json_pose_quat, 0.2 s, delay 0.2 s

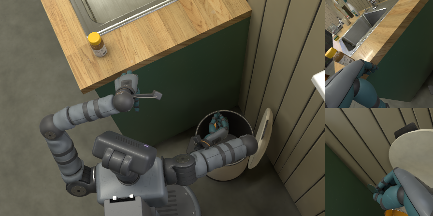R 346 -343 583, 95 -6 -32, -4 -100 6, 0, tips 15 40 124, 20 52 125, 4 50 125, -12 49 120, -28 49 109. L 320 -52 1005, 0 0 -100, -100 0 0, 96, tips 15 12 123, 21 -106 124, 4 -106 125, -13 -107 122, -28 -104 102. Camera -308 -238 2508, 35 6 -93, -9 -99 -10
{"right": {"position": [0.346, -0.343, 0.583], "rotation": [0.038, 0.812, 0.001, 0.582], "gripper": 0.000, "thumb": [0.015, 0.040, 0.124], "index": [0.020, 0.052, 0.125], "middle": [0.004, 0.050, 0.125], "ring": [-0.012, 0.049, 0.120], "little": [-0.028, 0.049, 0.109]}, "left": {"position": [0.320, -0.052, 1.005], "rotation": [0.000, 0.707, -0.707, -0.001], "gripper": 0.096, "thumb": [0.015, 0.012, 0.123], "index": [0.021, -0.106, 0.124], "middle": [0.004, -0.106, 0.125], "ring": [-0.013, -0.107, 0.122], "little": [-0.028, -0.104, 0.102]}}

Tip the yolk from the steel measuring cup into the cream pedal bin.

{"right": {"position": [0.336, -0.312, 0.576], "rotation": [0.073, 0.787, 0.146, 0.594], "thumb": [0.018, 0.075, 0.104], "index": [0.019, 0.030, 0.114], "middle": [0.005, 0.035, 0.115], "ring": [-0.012, 0.047, 0.119]}}
